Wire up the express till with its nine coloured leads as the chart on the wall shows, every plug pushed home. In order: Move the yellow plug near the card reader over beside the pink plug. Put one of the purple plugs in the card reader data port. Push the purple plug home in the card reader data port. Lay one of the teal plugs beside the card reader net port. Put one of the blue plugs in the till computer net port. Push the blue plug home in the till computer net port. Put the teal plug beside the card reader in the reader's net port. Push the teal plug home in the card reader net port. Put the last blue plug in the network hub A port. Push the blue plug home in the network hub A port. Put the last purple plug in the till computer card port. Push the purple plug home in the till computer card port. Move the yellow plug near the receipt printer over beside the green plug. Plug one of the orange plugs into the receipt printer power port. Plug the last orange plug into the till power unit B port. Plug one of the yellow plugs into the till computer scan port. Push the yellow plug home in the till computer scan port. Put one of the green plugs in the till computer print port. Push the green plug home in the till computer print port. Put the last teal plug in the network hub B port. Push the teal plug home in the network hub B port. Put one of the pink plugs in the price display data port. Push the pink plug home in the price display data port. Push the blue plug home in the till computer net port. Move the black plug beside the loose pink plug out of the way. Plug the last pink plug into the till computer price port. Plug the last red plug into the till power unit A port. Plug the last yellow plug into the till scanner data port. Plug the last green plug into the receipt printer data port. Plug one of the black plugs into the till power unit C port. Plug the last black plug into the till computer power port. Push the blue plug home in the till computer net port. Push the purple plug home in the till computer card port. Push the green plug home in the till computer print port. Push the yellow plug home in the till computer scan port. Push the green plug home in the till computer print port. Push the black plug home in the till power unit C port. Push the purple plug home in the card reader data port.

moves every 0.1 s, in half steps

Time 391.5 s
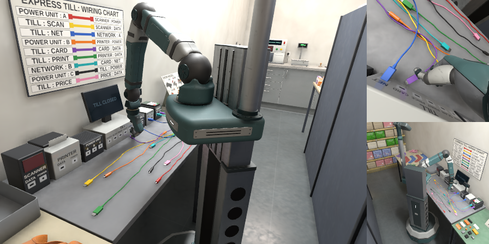C521 R436627526449580532567560457000t554553613i521554625m505537570e460483499

R495526503
R500520502
R505512505
R510506508
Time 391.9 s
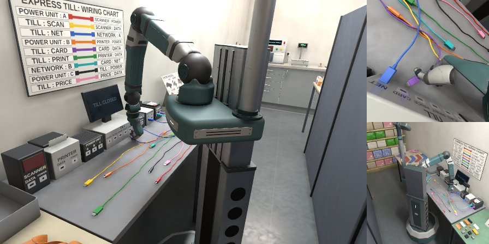C521 R437631527449580532567560457000t554553613i521554625m505537570e459487501

R515502511
R516500513
R516500513
R515500511
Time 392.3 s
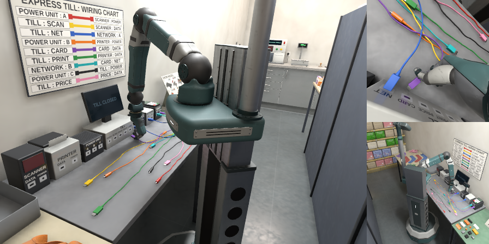C521 R439631530449580532567560457000t554553613i521554625m505537570e461487503

R515498511
R513496509
R510492508
R505478505
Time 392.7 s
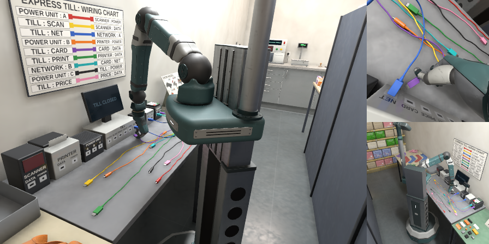C521 R442629532449580532567560457000t554553613i521554625m505537570e463486505

R502464501
R500458500
R500460500
R500474500
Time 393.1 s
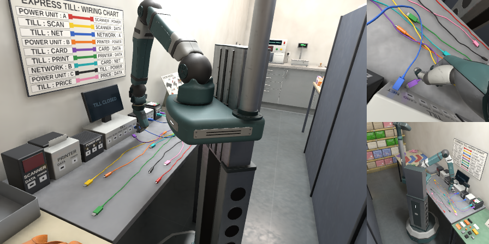C521 R443621532449580533567560457000t554553613i521554625m505537570e466479502

hold
hold
hold
R499498488
R498496476500496500500
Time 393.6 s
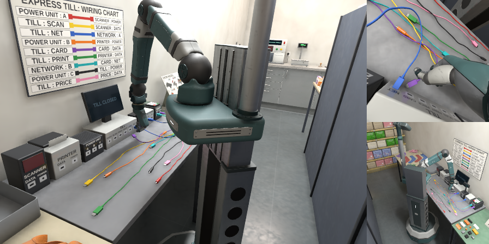C521 R443621532449580532567560457000t554553613i521554625m505537570e466478501

R498496474500494500500
R499496478500494500500
R499498486
hold
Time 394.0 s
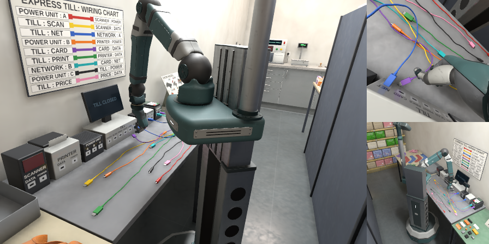C521 R442620526448580531569560460000t554553613i521554625m505537570e466476498

hold
hold
Ri500493496
hold
hold
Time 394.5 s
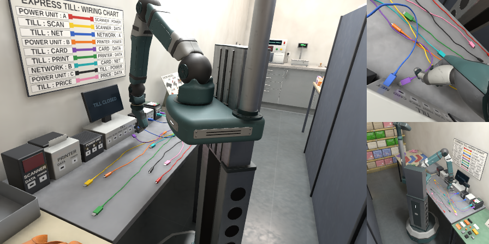C521 R442620526448580531569560459000t554553613i521549622m505537570e465476498

hold
hold
hold
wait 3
R490512511500504500500
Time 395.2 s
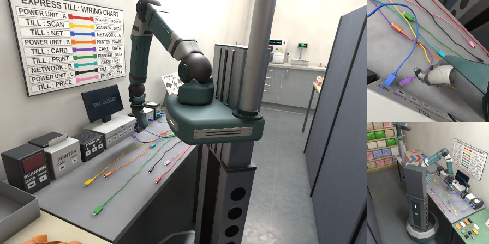C521 R442620526448580531569560459000t554553613i521547621m505537570e465476498

R481524521500508500500
R472530530500512500500
R471532532500514500500
R474532527500512500500
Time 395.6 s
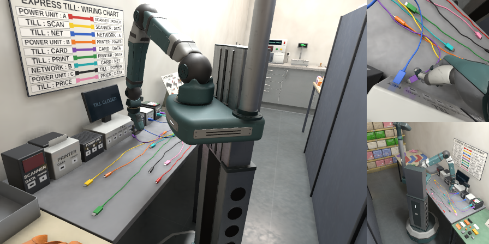C521 R436627533451580535565560453000t554553613i521547621m505537570e462484502

R480532519500508500500
R488528511
R493522506
R497512503
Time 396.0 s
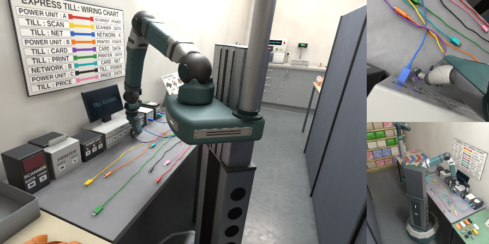C521 R434632535452580536564560451000t554553613i521544620m505537570e460490504

Ri500505502
Ri500509504
Ri499513505
R498506500i499517506
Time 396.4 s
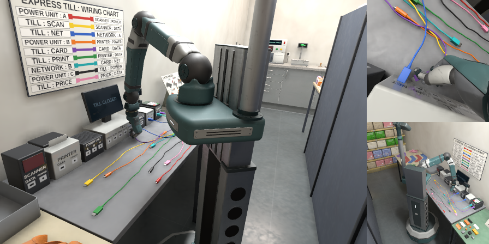C521 R434632535452580536564560452000t554553613i520545620m505537570e460490504

Rt500499500i500508503
R500510500i501508503
R500514500
hold
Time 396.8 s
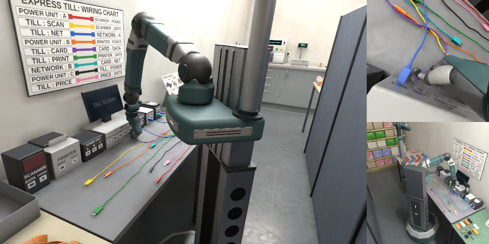C521 R434633535452580536564560452000t554552613i520547621m505537570e459491504

Rt500498501i501503502
Rt501495501i501502501
Ri501501501
Rt491494505
hold
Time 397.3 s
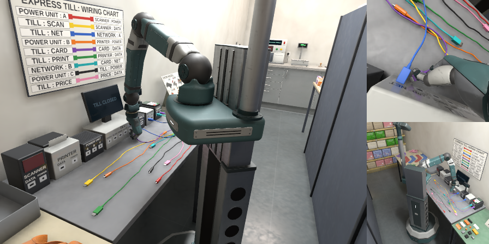C521 R434633535452580536564560452000t555549613i521545620m505537570e459491504

Rt491498504
R496502501500500500500t492500502i500504502
R496502501t493501502i500506503
Rt494503501i500507503
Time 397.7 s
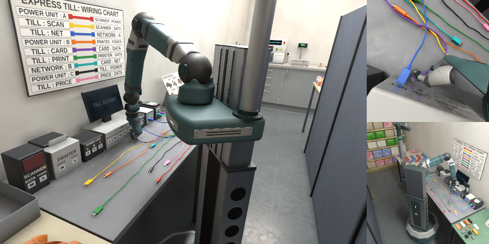C521 R434633535453580537563560451000t553548614i521546621m505537570e459491504

Rt494504500i500508503
Rt495504500
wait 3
R500504498
R503500497
R509494494
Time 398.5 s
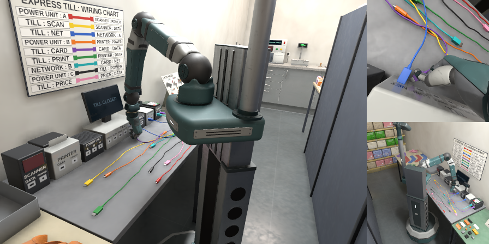C521 R434632535452580537563560451000t551551613i520549621m505537570e460491504

R509486494
R505480497t493502501i501497499
R504478499t494500502i500493498
R502480500t495501501
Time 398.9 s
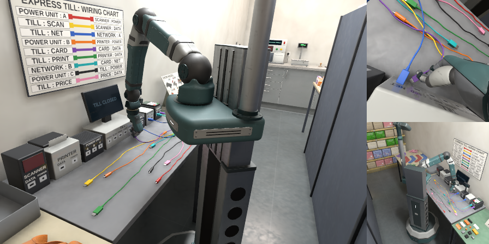C521 R436628534452580536564560451000t544553615i521547622m505537570e461487503

R500486500t496501500i500498499
R500494500t497502500i500501500
Rt497501501
Rt498500501
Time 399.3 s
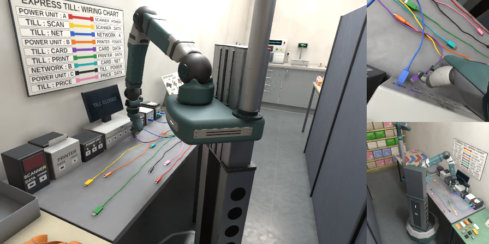C521 R436627534452580536564560451000t540554615i521547621m505537570e461486503

R501498498t496498502
R508492492
R515484484
R519480479
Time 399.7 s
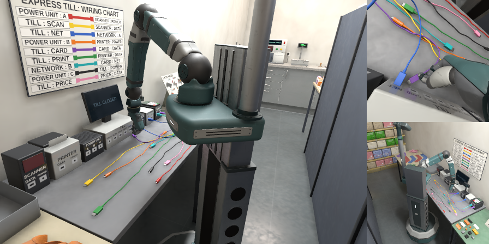C521 R438625532452580536563560451000t537553617i521547621m505537570e462483502

R518480481
R512488489
hold
hold
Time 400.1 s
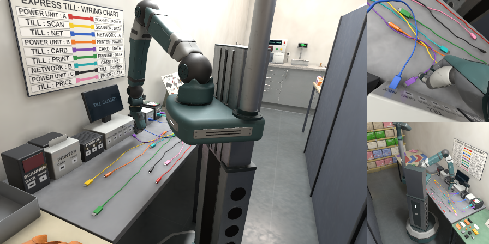C521 R440623530452580536564560451000t537552617i521547621m505537570e464480500

R498500500
Rt498500501i500498498
Rt511500498
Rt511500498
hold
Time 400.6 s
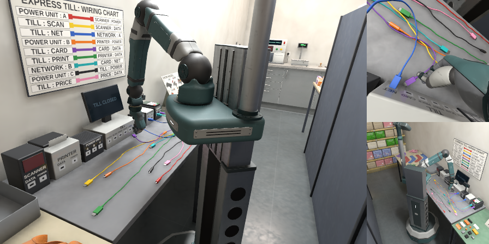C521 R440623530452580536564560451000t544552616i521545619m505537570e464480500

Rt508501497
Rt507501497
hold
hold
